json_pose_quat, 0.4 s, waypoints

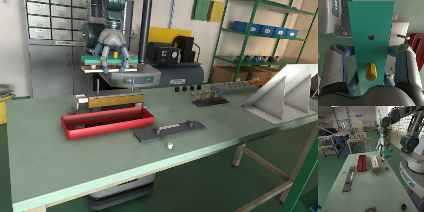R 301 -164 146, 0 0 -100, 74 -67 0, 77, tips 0 -48 156, 48 0 157, 0 48 157, -48 0 157. Base. Camera 1212 -485 404, -77 50 -40, 49 86 14
{"arm": {"position": [0.301, -0.164, 0.146], "rotation": [0.000, 0.913, 0.407, 0.002], "gripper": 0.077, "thumb": [0.000, -0.048, 0.156], "index": [0.048, 0.000, 0.157], "middle": [0.000, 0.048, 0.157], "ring": [-0.048, 0.000, 0.157]}, "base": [0.000, 0.000, 0.000]}

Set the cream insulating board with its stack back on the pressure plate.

{"arm": {"position": [0.392, -0.169, 0.157], "rotation": [0.000, 0.913, 0.407, 0.000], "gripper": 0.062, "thumb": [0.000, -0.019, 0.147], "index": [0.005, 0.000, 0.139], "middle": [0.000, 0.004, 0.139], "ring": [-0.005, 0.000, 0.139]}}
